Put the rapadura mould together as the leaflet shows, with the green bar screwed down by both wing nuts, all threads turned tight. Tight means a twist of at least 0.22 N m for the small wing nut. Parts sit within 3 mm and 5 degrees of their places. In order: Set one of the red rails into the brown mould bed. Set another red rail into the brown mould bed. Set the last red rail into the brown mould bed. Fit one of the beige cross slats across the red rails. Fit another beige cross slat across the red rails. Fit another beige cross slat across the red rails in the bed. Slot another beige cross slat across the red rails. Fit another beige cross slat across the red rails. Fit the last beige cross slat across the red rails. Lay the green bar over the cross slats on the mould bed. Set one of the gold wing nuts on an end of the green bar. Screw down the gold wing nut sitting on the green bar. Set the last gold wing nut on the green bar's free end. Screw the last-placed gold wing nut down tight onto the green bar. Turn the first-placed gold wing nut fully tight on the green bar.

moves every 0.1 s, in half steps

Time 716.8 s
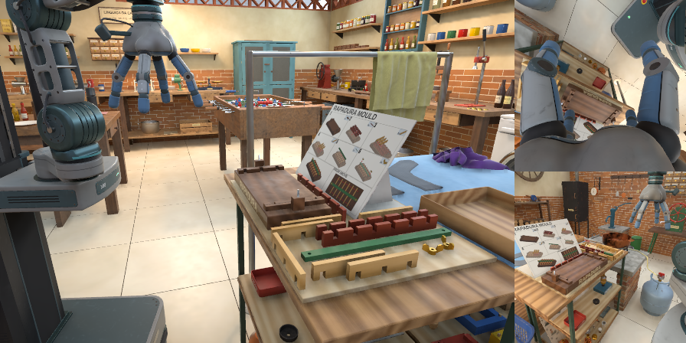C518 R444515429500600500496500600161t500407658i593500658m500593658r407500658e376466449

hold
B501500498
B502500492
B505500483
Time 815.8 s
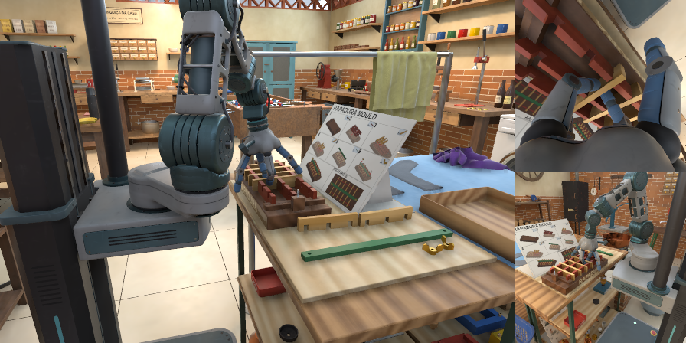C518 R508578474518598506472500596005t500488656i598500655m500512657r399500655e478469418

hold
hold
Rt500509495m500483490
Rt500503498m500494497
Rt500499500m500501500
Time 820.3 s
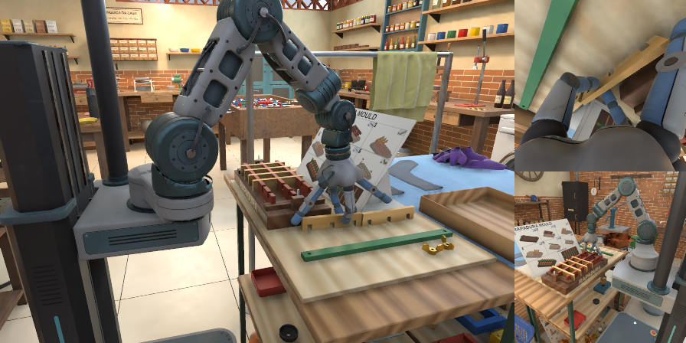C518 R555588433515599503482500598012t500485657i625500637m500516657r376500638e496476407

Rt500505500m500495500
Rt500501500m500498500
Rt500505497i498500502m500492496r501500501
Rt500510493i493500506m500483490r504500504
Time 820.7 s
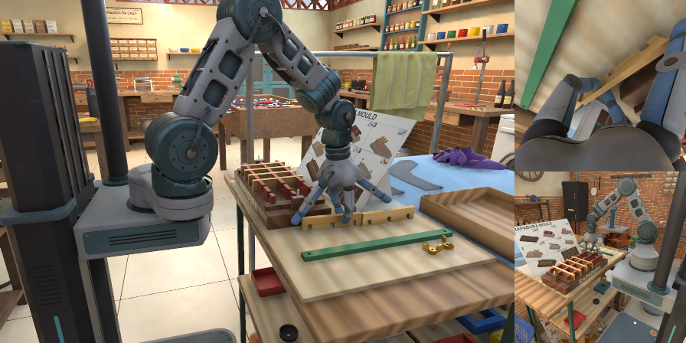C518 R555588433515599503482500598008t500487658i624500638m500514658r376500638e496476407

R502498499t500515491m500478486r507500506
R507482496502500504500t500514492r507500506
R512460494503498505500i493500506m500479487r507500505
R519432488505494509500i493500505r507500505
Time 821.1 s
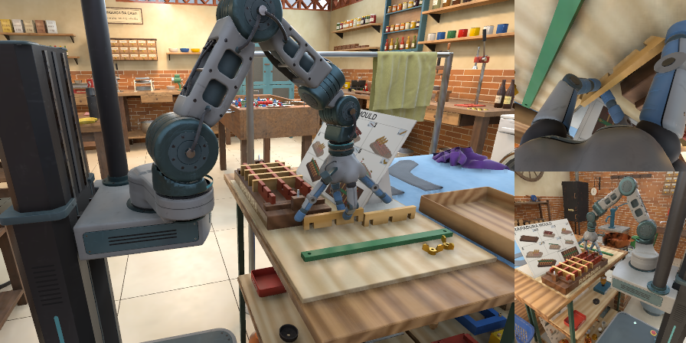C518 R556584432513599504481499598005t500488656i620500642m500513657r384500645e496475405

R515412486505492513500i493500505r507500505
R487410488502484517500i493500505r507500505
R453418497499476521500i493500505r507500505
R425432511497474521500i493500505r506500504
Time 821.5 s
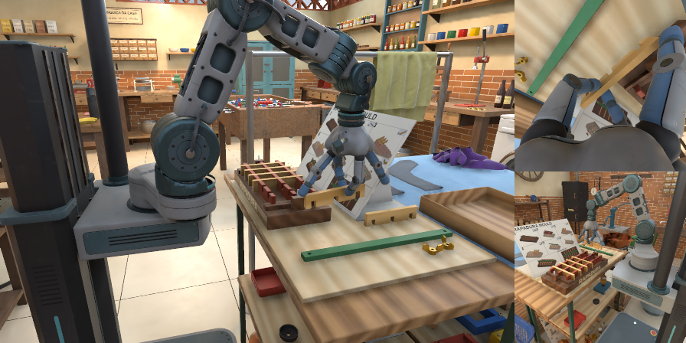C518 R553566430502600506471494595005t500488656i614500646m500513657r392500651e491471401

R415450527497476520500i493500505r502500501
R421472556498484519500i493500505r499500499
R435490580501492520500i493500504r500500499
R459512595504504516500i492500504r502500501
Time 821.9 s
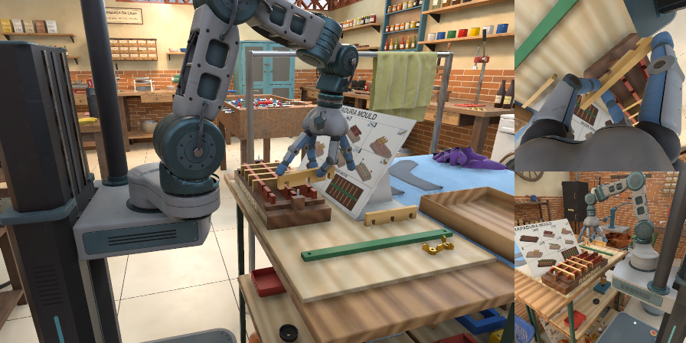C518 R537559441488599505461491591005t500488656i606500652m500513657r394500652e487469403

R479528600503512510500r505500502
R480534598494516505500i494500503r506500503
R475534589484514504500e533520569
R475526566483508502500t500513493r504500502
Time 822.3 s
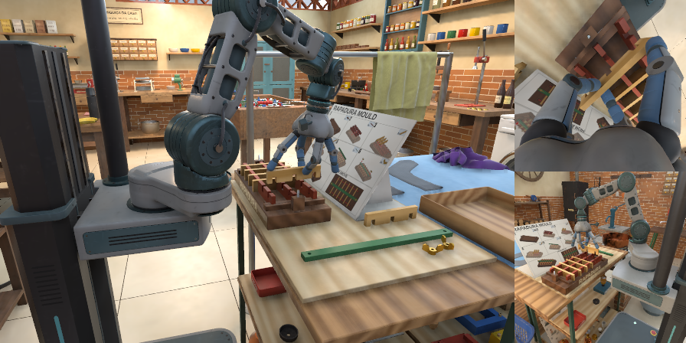C518 R532565461484599502470494595005t500488656i600500655m500513657r400500655e495472415

R481516541487504500500
R490508521493502499500
R495502507
hold
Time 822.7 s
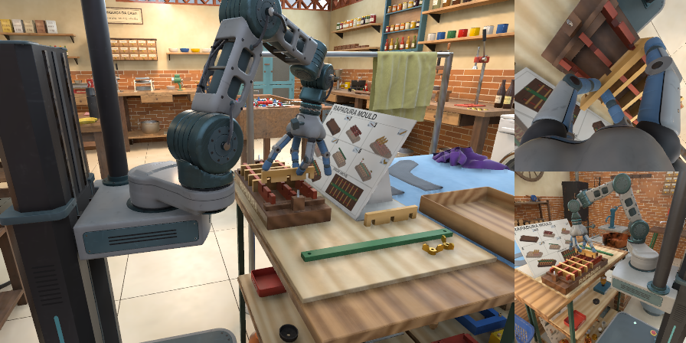C518 R529567467484599495472500596005t500488657i599500655m500513657r402500656e497473421

hold
R491500496
R483502493501500497500
R486510494
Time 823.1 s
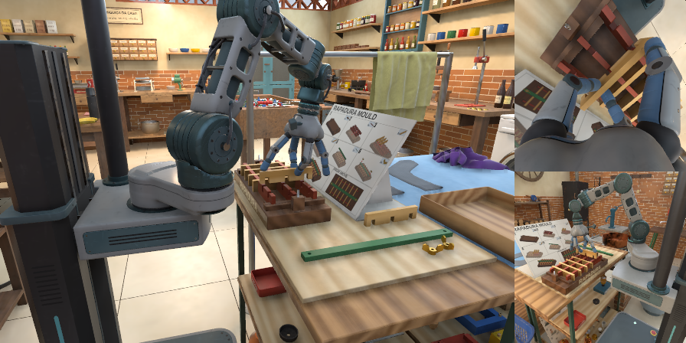C518 R528568466484599496472500596005t500488657i599500655m500513657r402500656e495472420

R495516498
R500524500
R500526500
R499520498
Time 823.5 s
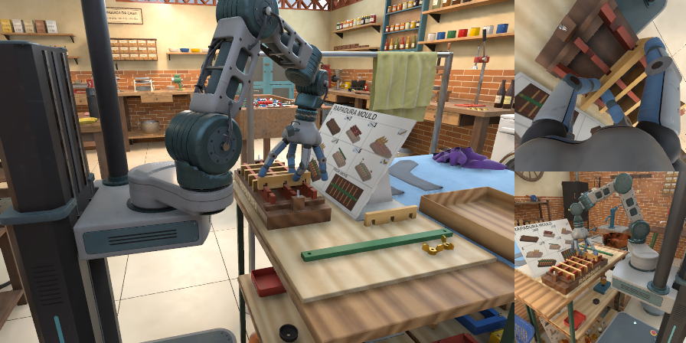C518 R527572466485599496472500596005t500488657i599500655m500513657r402500656e496473421

R500514500
R499508498m500478486
R497504499
R497502499
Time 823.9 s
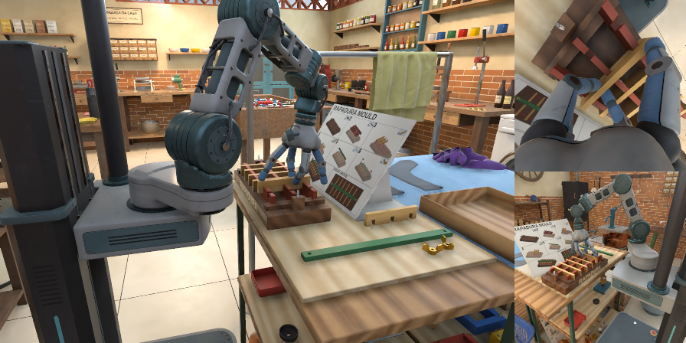C518 R527574466485599496472500596005t500488657i598500655m500513657r402500656e496473421

R497502499
R500508500
R500512500
R500514500
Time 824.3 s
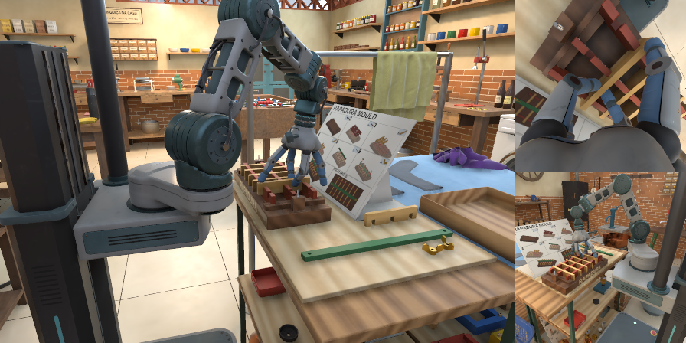C518 R526576466485599496472500596005t500488657i598500655m500512657r402500656e496474422

R500514500
R500512500
R500508500
hold
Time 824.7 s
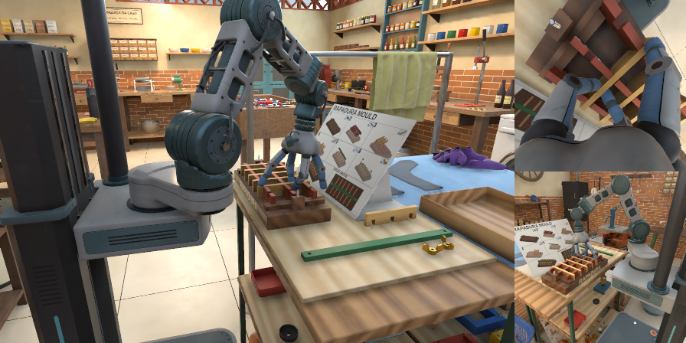C518 R527578466485599496472500596005t500488657i598500655m500512657r402500656e497474423

hold
Rt500510495m500483490
Rt500503498m500494497
Rt500499500i501500500m500501500
Rt500497500i501500500m500503500
Rt500495500i499500500m500505500
Rt500494500i507500496m500506500r487500493
Ri516500490m500504500r483500490
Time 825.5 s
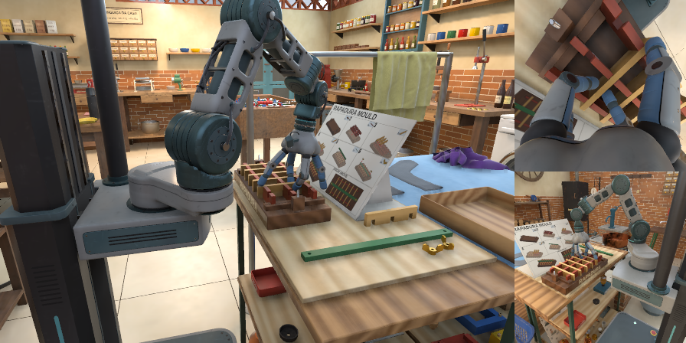C518 R526578466485599496472500596016t500483657i600500654m500518657r400500655e497475423

Ri517500489r480500487
R502496499i515500490r486500490
R505482502499502498500i510500492r490500492
R511464499499504498500i507500494
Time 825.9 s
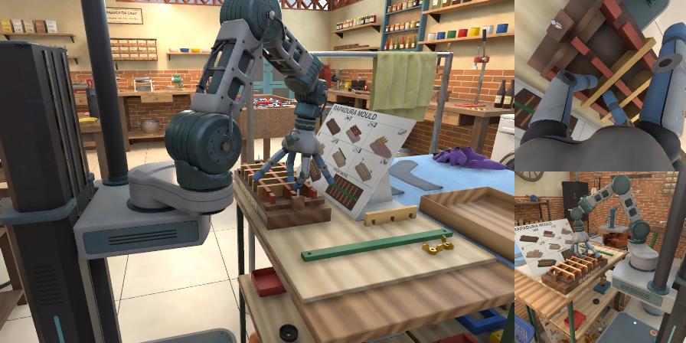C518 R527577466485599496473500596020t500480657i620500642m500520657r380500641e497474422

R524458477497516495500i504500496r497500497
R538462447497532490500r498500498
R546476423498542487500
R550490412499548485500t500493500m500507500
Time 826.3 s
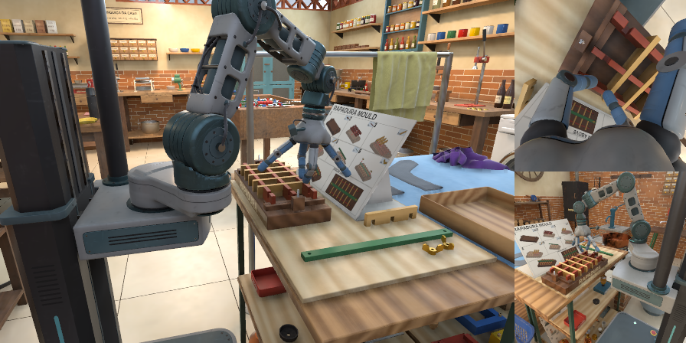C518 R534569456491600497492503600021t500480657i623500638m500520657r376500638e493471415

R551498407501550484500t500481500m500519500
R550498405502550486500t500477500m500523500
R552498404503550485500
R555498409503548485500t500492500
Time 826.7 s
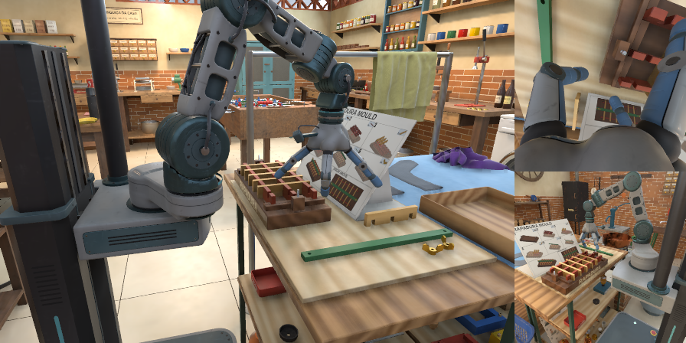C518 R545569436501600500530500596064t500458657i624500638m500541657r376500638e489470405

R559500414505542488500m500504500
R568502418506534490500e513512469
R578504429504520491500e528520475
R586506440504508491500
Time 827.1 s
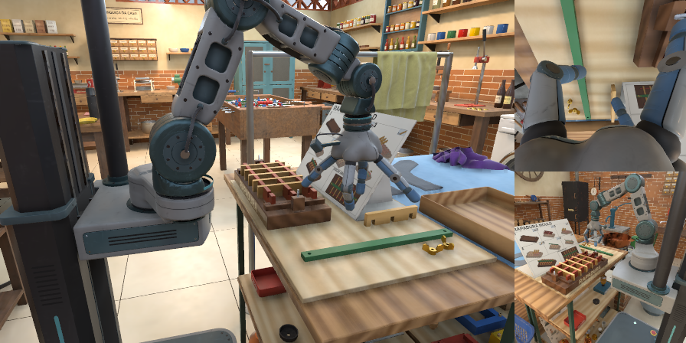C518 R559569419509600503552493585070t500455657i624500638m500544657r376500638e492472398

R596508460503488496500
R603512482500470500500
R600514503498456501500
R593514520497446504500
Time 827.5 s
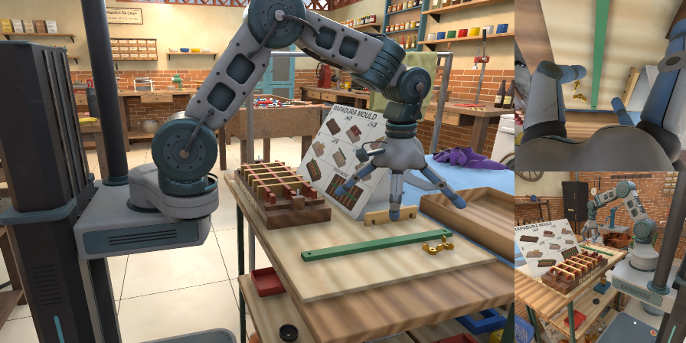C518 R580571413508600505536492593070t500455657i624500638m500544657r376500638e509480398

R583512532497440504500
R577514537497440504500
R574514536498442505500
R574514534500442504500
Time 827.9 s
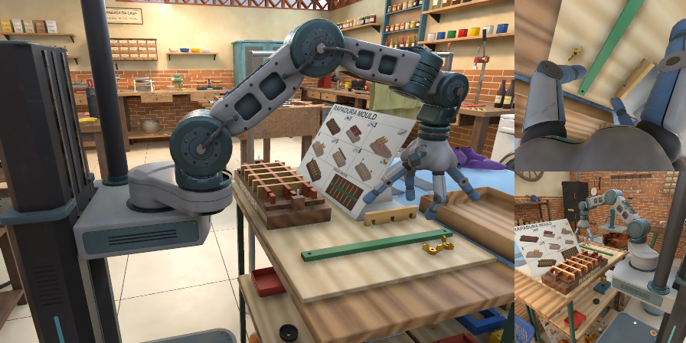C518 R597574420501600506493494600070t500455657i624500638m500544657r376500638e528492405

R570514536502446504500
R566512536502450504500
R550518542500472496500
R531528552498500483500
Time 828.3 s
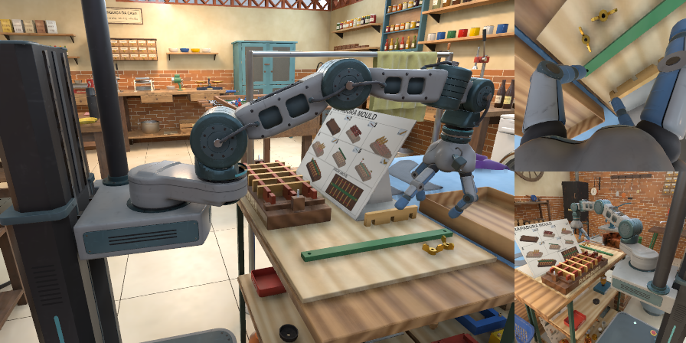C518 R610578427496600506460493592070t500455657i624500638m500544657r376500638e542507413

R517526552497516477500e474510520
R513522543498516479500
R511518535499512485500
R504508516
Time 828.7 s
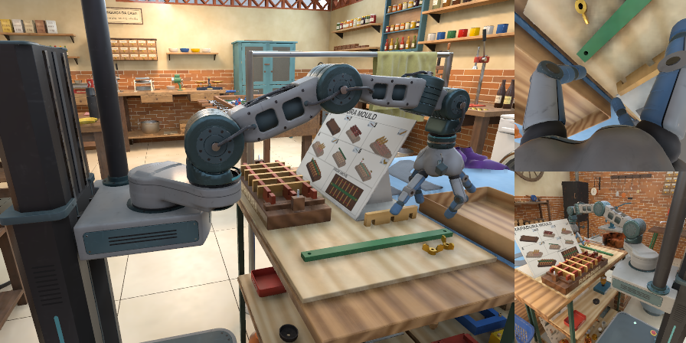C518 R614583437510599505469499595070t500455657i624500638m500544657r376500638e538508417

hold
hold
hold
R500512500
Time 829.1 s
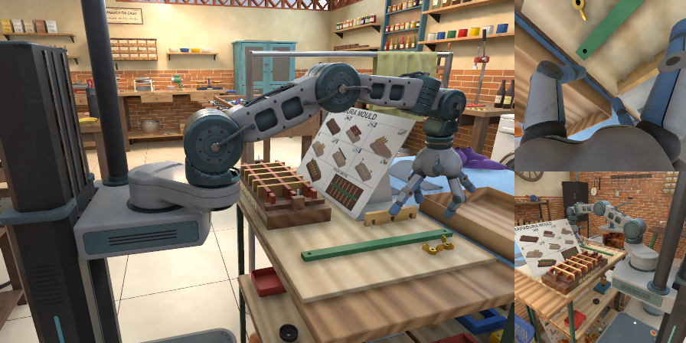C518 R614583437511599504469499595070t500455657i624500638m500544657r376500638e537508417

R496526497
R486522489
R475508481
R469498478
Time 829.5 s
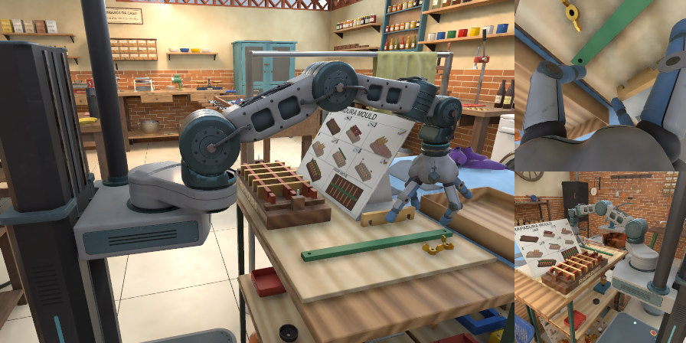C518 R611587434511599504469499595070t500455657i624500638m500544657r376500638e536507415

R466498477
R464500478
R466500477
R468500481
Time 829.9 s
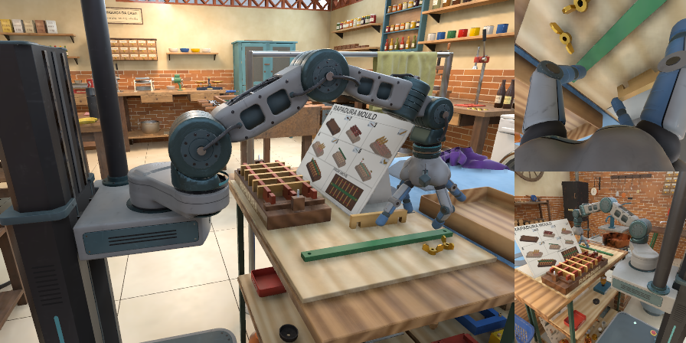C518 R603587430512599504470499595070t500455657i624500638m500544657r376500638e529502410

R472498485
R485498492
R496494497
R500484500
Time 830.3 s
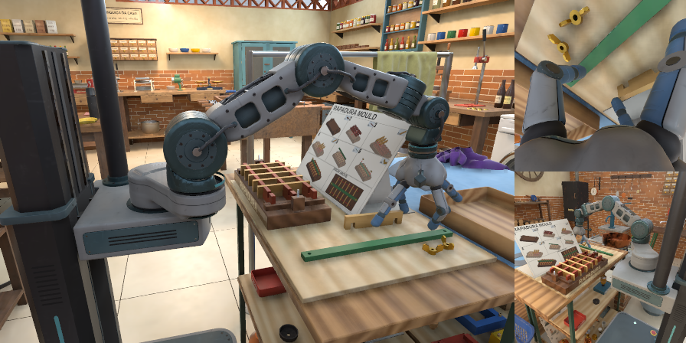C518 R600586428511599504469499595070t500455657i624500638m500544657r376500638e526499408

R497474499
R497480499e494498496
R500492500
hold
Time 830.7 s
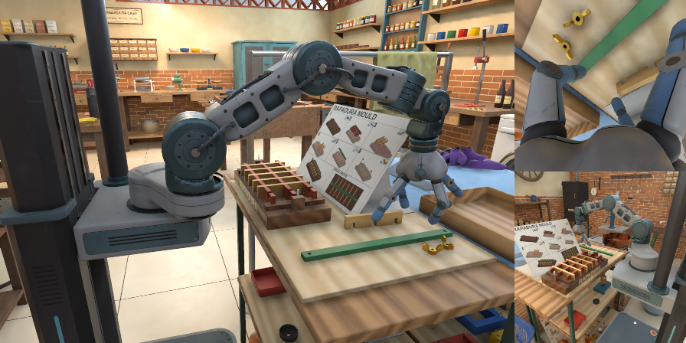C518 R600582428511599504470499595070t500455657i624500638m500544657r376500638e525498408

hold
R496484496t500505500m500494500
R491466487t500511500m500488500
R479452468500502500500t500511500m500488500
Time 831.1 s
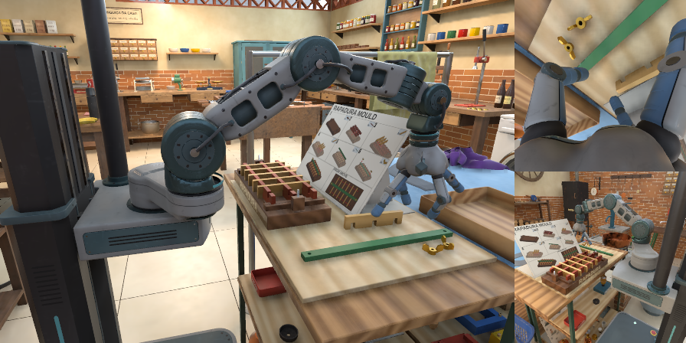C518 R599578426511599504470499595055t500463657i624500638m500537657r376500638e524497407

R466450450499504498500t500511500m500488500
R447450439499506498500t500511500m500488500
R433454447502506499500t500511500m500488500
R420476475502508499500t500501500m500497499
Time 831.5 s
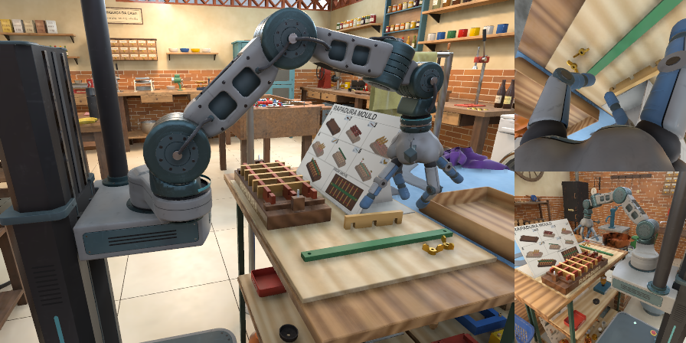C518 R587568415514599504474500597028t500476657i624500638m500523657r376500638e512487399

R412502504500508500500t500506498i498500502m500490496r504500503
R419528534499508498500t500502499i500500501m500497499r500500501
R431542550500506500500t500508497i497500503m500489496r503500503e461492515
R444548558500504500500t500510495i493500506m500485492r506500505e478504522
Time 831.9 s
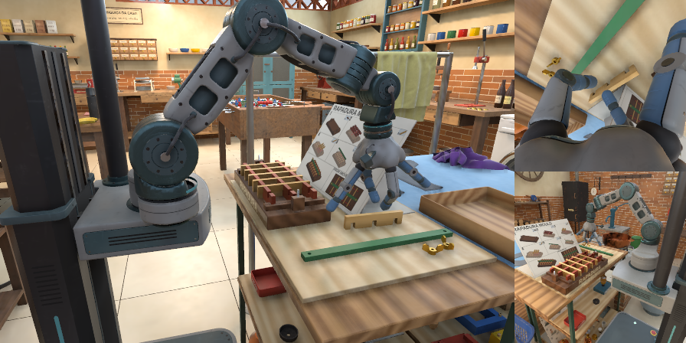C518 R571574423515599503479500598014t500482655i622500640m500515654r378500640e499481399

R453546558t500511495m500483491
R464536545500502500500t500495503i503500497m500506504r497500497
R477526530t500496503i502500498m500504504r498500498
R489512514t500493504i505500495m500510506r494500495
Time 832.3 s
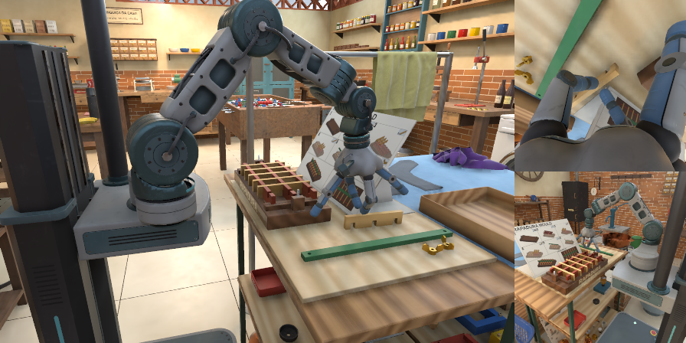C518 R564581432516599503481500598010t500483655i621500641m500512654r380500641e497482404

Rt500502499i499500501m500498499r501500501
Rt500498502i503500497m500508504r497500497
R500500500m500507503r498500498
R500502500
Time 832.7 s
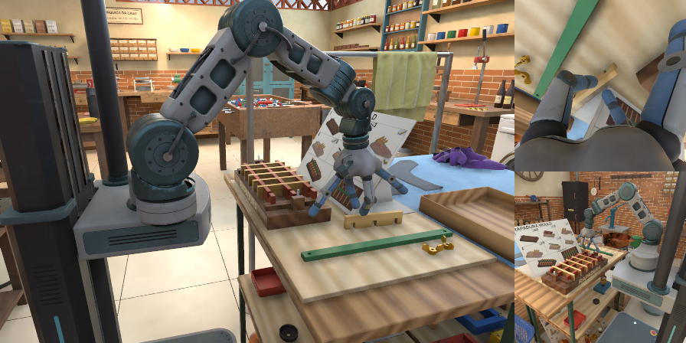C518 R564581432515599503480500598019t500480657i623500638m500518657r377500639e497482404

R503514501
R504528500i500500501
R505532502
R503528501i500500501
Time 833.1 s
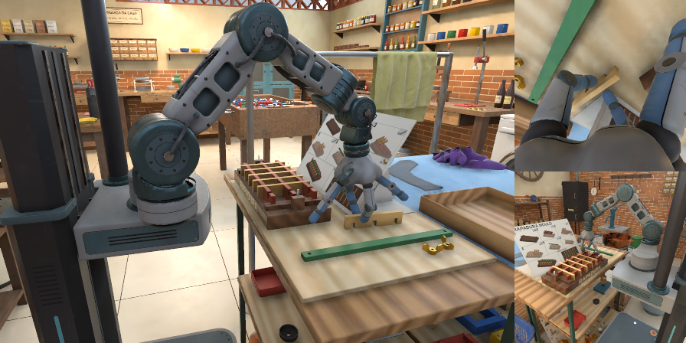C518 R565587432515599503480500598021t500480657i624500638m500520657r376500638e499484405

R503516501
hold
hold
Rt500505500m500496500
hold
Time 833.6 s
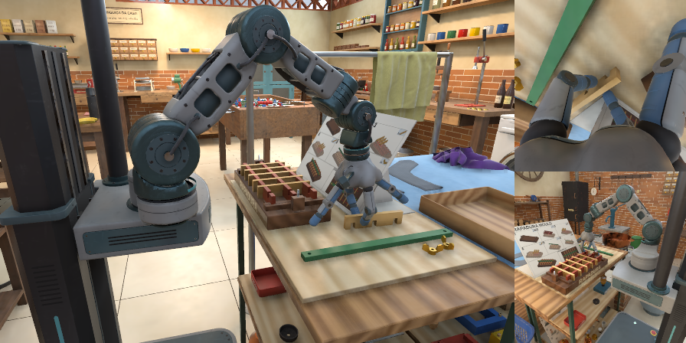C518 R565588432515599503480500598019t500481658i624500638m500519657r376500638e500485406

Rt500505500m500495500
Rt500505500m500495500
Rt500505500m500495500
Rt500501500m500498500
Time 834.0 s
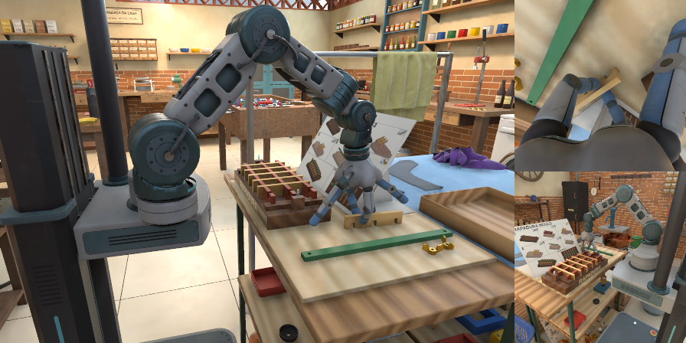C518 R565588432515599503480500598008t500487658i624500638m500514658r376500638e500484406

Rt500505497i499500501m500492496r502500502
Rt500511493i496500504m500483490r506500505
R500498500t500515491i493500506m500478486r507500506
R500480500i493500506r507500505
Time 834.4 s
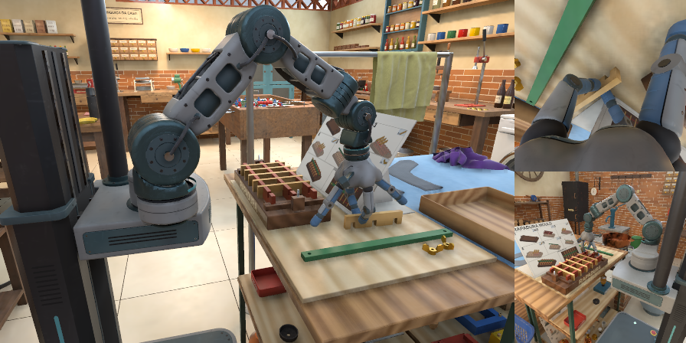C518 R565588432515599503480500598005t500489657i620500642m500513657r381500642e500484406

R497458499i493500505m500478486r507500505
R483432497i493500505r507500505
R465418493i493500505r507500505
R437426487500498500500i493500505r507500505
